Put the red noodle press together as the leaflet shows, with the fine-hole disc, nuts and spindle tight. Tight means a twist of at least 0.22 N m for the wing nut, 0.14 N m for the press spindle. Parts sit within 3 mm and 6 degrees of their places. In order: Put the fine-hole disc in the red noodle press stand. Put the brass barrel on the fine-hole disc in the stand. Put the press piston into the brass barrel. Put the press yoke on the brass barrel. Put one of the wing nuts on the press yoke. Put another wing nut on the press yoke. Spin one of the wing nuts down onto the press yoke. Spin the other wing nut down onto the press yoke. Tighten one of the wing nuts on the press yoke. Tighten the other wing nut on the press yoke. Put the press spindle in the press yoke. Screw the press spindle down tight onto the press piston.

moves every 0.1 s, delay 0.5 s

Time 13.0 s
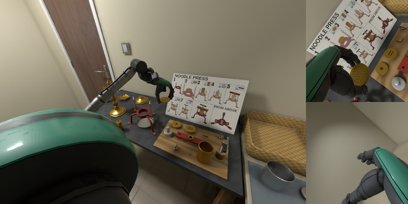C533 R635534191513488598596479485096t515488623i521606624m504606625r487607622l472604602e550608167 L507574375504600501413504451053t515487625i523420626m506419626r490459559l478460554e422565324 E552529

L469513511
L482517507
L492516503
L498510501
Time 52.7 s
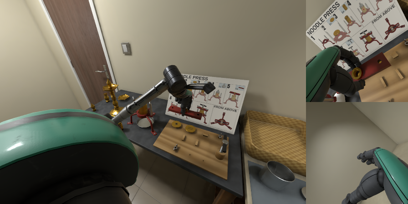C533 R635534191513488598597479485096t515488623i521606624m504606625r487607622l472604602e549608167 L528578353500600500449500414028t515474624i523431625m506431625r490458556l478458551e445577329 E552529

L454482529e482494493
L454483529500501501500e483491495
L455483529501501501500e488492497
L457485528
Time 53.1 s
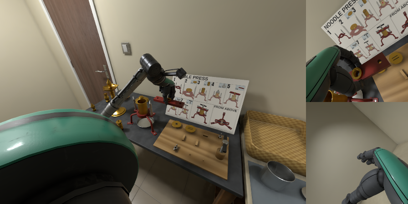C533 R635534191513488598596479485096t515488623i521606624m504606625r487607622l472604602e549608167 L510570365501600499448500415028t515474624i523431625m506431625r490458556l478458551e435575326 E552529

L464490524
L472496519
L481504512
L489508506
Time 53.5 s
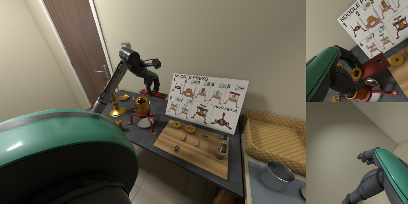C533 R635534191513488598596479485096t515488623i521606624m504606625r487607622l472604602e550608167 L492564377501600499447500415028t515474624i523431625m506431625r490458556l478458551e429574323 E552529

L495506502
hold
hold
hold
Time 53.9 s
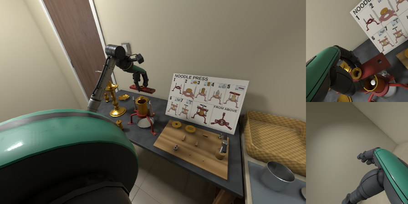C533 R635534191513488598596479485096t515488623i521606624m504606625r487607622l472604602e549608167 L478561386500600500447500415028t514474624i523431625m506431625r490458556l478458551e427573322 E552529

hold
hold
hold
hold
L500506499499499499500
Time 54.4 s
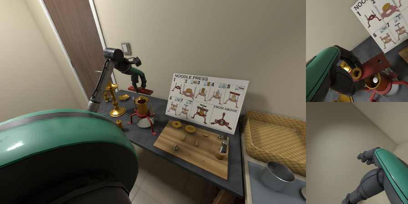C533 R635534191513488598596479485096t515488623i521606624m504606625r487607622l472604602e549608167 L476564387500600500447500415028t514474624i523431625m506431625r490458556l478458551e427575321 E552529

L499515499499498499500
L499523499499498499500
L499524499
L500519499500499500500
L500512499
L500507500
L500505500
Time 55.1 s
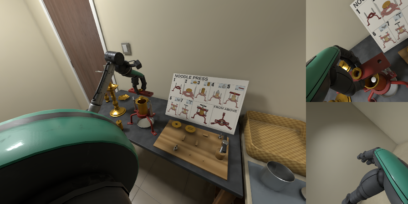C533 R635534191513488598596479485096t515488623i521606624m504606625r487607622l472604602e549608167 L476568387501600499449500414028t514474624i523431625m506431625r490458556l478458551e427577320 E552529

L500503499
hold
hold
hold
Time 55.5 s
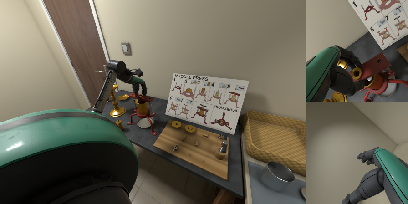C533 R635534191513488598596479485096t515488623i521606624m504606625r487607622l472604602e549608167 L476576387501600499450499414028t514474624i523431625m506431625r490458556l478458551e427582315 E552529

L500501500
L500505500
L500507499
L500505499
L500502500
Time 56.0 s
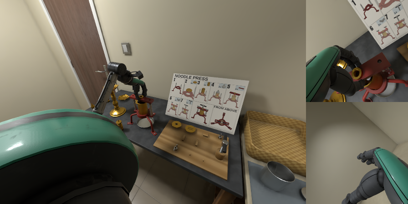C533 R635534191513488598596479485096t515488623i521606624m504606625r487607622l472604602e549608167 L476577387501600499450499414028t514474624i523431625m506431625r490458556l478458551e427583314 E552529

L500501500t502476492i499512496m500511496r500499500
Lt501492498i500504499m500504499
L500499499t500501500i500499500m500499500r500501500
Li500499500r500501500
